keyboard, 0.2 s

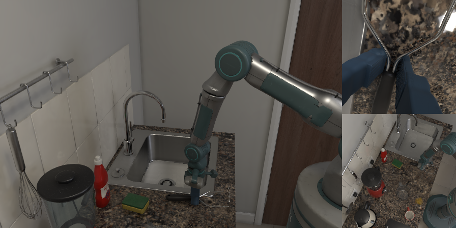R 96 855 935, 0 100 -1, -17 -1 -99, 19. Camera 873, 0 44 90, 100 0 0

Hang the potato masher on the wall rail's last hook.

> a1 r29 x19
